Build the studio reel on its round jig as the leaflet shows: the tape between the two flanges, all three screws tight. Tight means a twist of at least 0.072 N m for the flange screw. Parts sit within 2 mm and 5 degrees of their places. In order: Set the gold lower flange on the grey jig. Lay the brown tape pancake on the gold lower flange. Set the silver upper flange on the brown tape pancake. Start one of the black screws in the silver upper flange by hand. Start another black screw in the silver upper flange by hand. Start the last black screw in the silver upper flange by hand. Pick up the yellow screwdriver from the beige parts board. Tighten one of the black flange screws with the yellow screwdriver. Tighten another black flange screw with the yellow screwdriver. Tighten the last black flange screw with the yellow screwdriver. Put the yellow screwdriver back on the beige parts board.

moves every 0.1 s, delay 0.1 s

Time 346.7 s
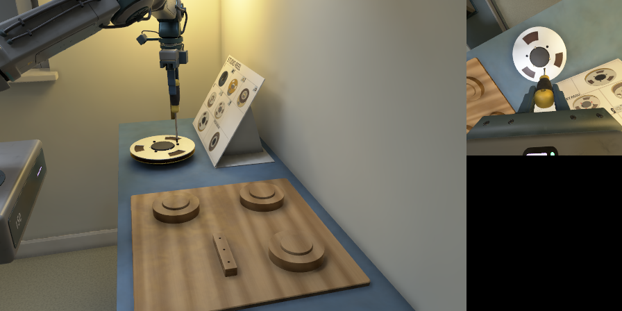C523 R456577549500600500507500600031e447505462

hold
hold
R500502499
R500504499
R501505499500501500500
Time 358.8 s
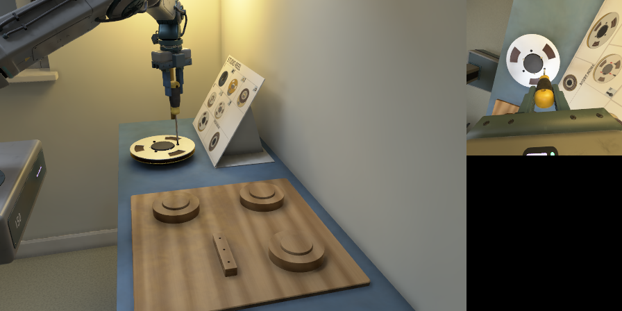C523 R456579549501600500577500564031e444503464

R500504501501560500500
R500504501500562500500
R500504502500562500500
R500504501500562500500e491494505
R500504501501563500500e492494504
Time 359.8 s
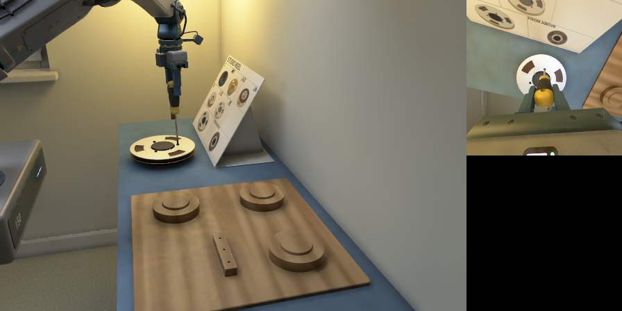C523 R456579550501600499557499418032e436496468

R500503500500499501500
R500501500500496501500
R500498499500496501500
R500493497500497501500
R503486489499497502500
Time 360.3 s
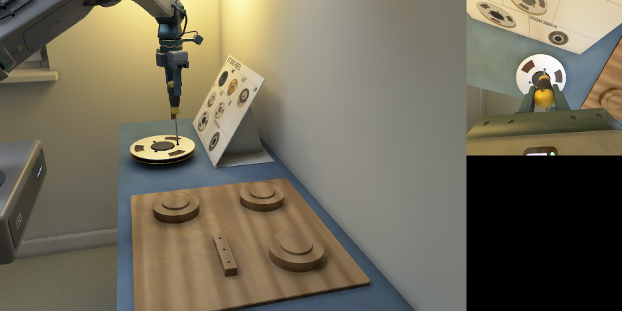C523 R457579550500600500560500420032e437496467

R507481479497495503500
R513483464495492505500
R517489451493489507500
R519496441492486508500e520491467
R519500437490485509500e521495466
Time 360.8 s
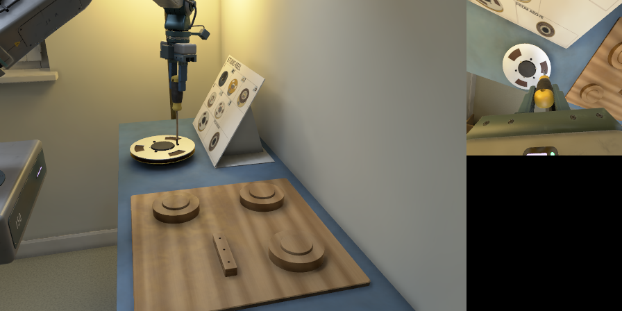C523 R462572534493599492570499429032e440491459

R519503435489484509500
R518505435488484509500
R516506434488483508500
R514506433487483507500
R512507432486483506500e507494476
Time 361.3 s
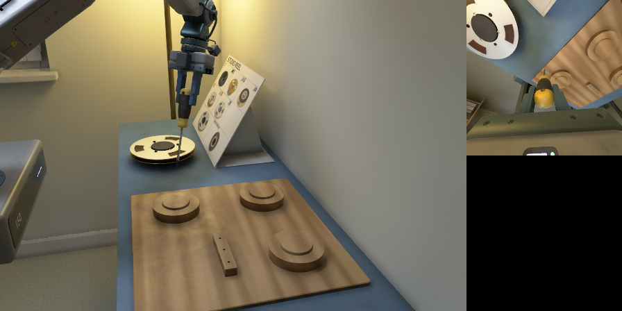C523 R471574501484594470588500452032e449488443

R509509432486483505500e506495477
R507510432486483505500e504494478
R505510432485483504500e501492480
R502511433485483503500e499491482
R501512434486483502500e497490483
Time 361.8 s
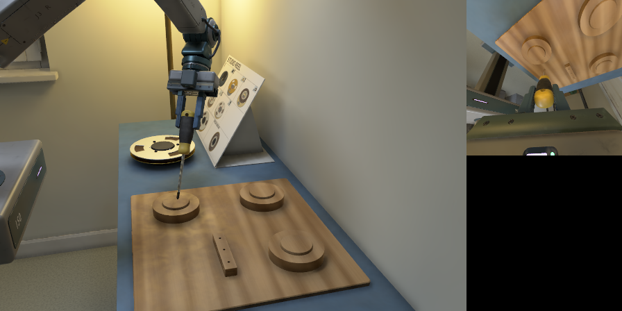C523 R475578467489582444598500480032e451484431

R499512434486484501500e497490484
R497513435486485501500e497492485
R496517437487486500500e499496488
R496522440488486500500e503501491
R495528445489487499500e508508495
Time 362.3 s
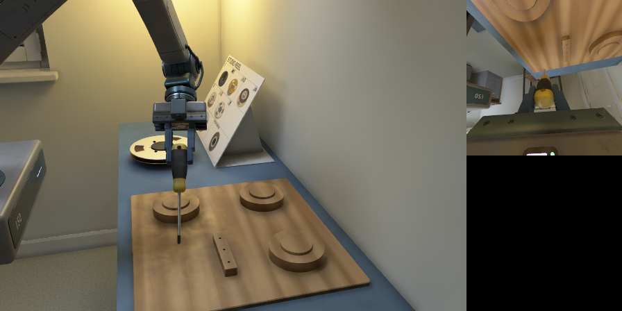C523 R473586434505567426600500507032e450480423

R495533451490489499500e513516499
R495533461492492499500e515520502
R497528472495494499500e514520503
R498521484497496499500e511516502
R499513493
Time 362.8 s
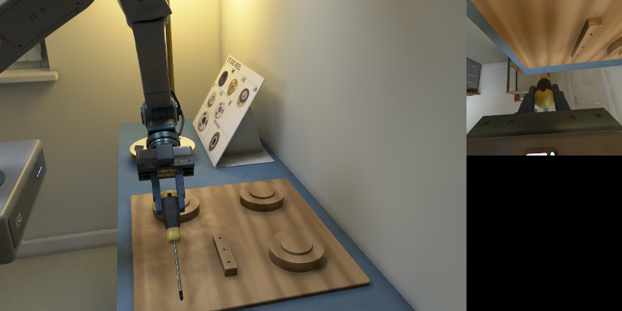C523 R471601413518557420597500523032e456487423

hold
R500501500
hold
R500500500
hold
R500502501500500500504
R500505503
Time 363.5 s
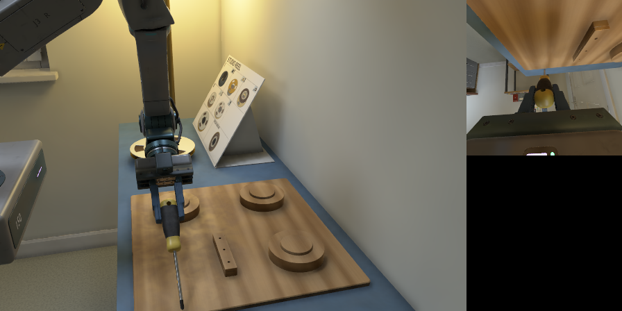C523 R471603413519556419597500523031e457490423

R500510505
R499515508
R498519509
R498521509
R498521508
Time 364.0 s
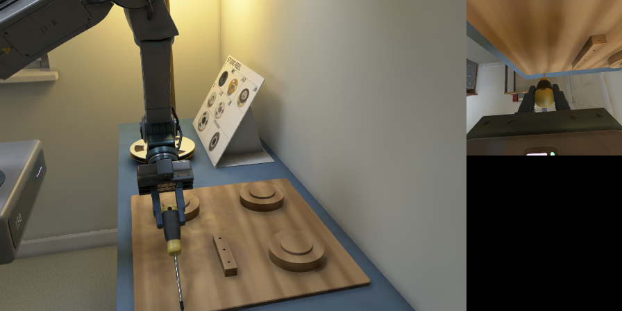C523 R471609416519555419597500524032e460496427

R498521507
R498520506
R499520505e507519506
R499519504e507518503
R499516503
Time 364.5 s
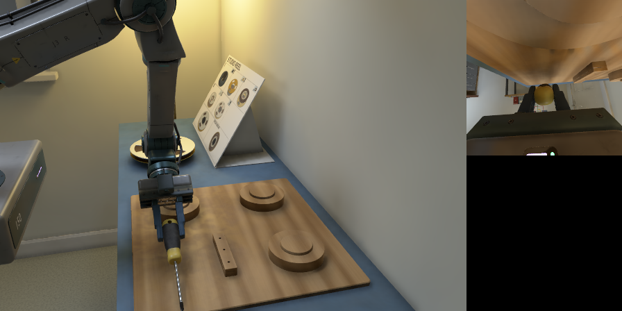C523 R470619419519555419597500523032e463505432

R500512502
R500509501
R500507501
hold
hold
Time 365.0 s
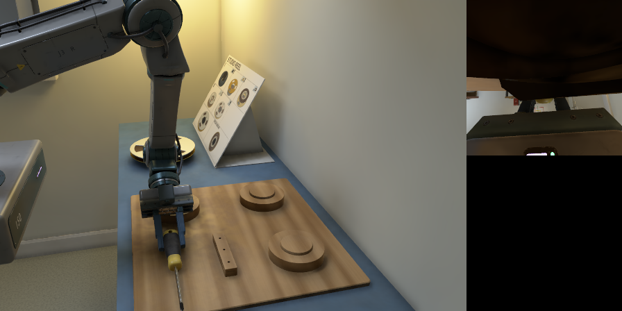C523 R470625420519555419597500523032e465512434

hold
R500500500501500500520
hold
hold
hold
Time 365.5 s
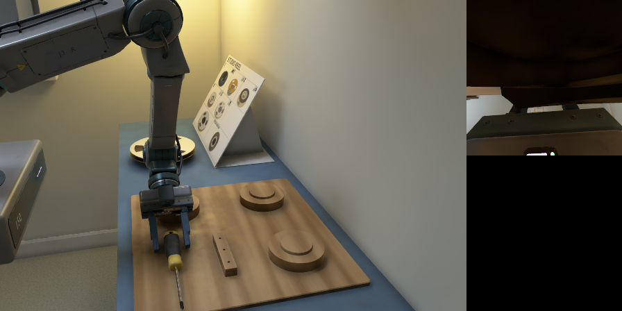C523 R470625420519556419597500523052e465511433

R500498500
R500495500
R500490500
R500483500
R499476502500500500507
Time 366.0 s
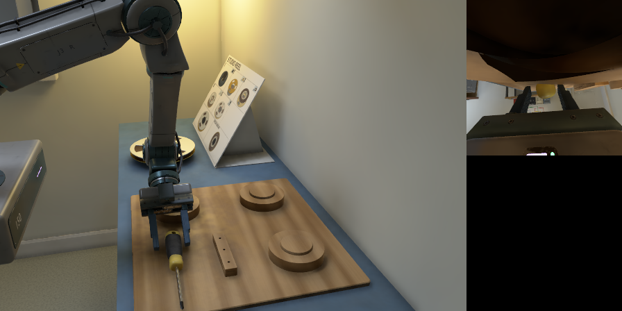C523 R470623420519556420597500523052e465509433

R498471505
R498468507500500500512e489474495
R498466509e488474494
R498470509500501500503
R498478507
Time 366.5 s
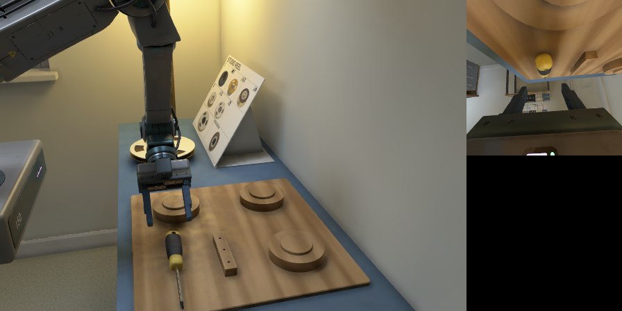C523 R469609423520556420597500524067e460497430

R498488504
R499495501
hold
hold
hold
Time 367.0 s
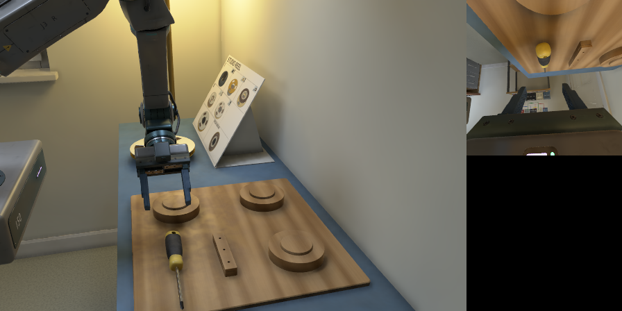C523 R468603425519556420597500523070e457492430

hold
hold
hold
hold
hold
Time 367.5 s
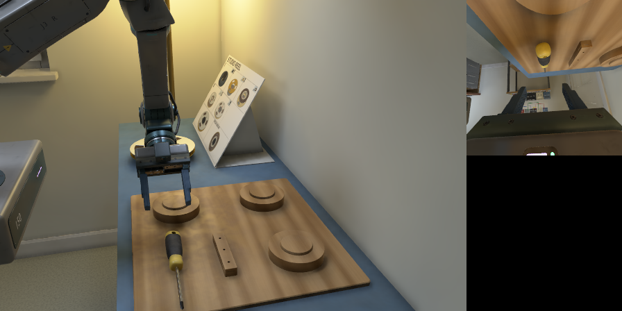C523 R468603425519556419597500523070e457492430

hold
hold
hold
hold
hold
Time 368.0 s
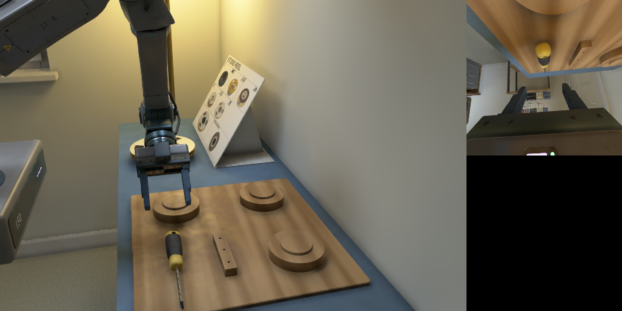C523 R468603425519556419597500523070e457492430

done
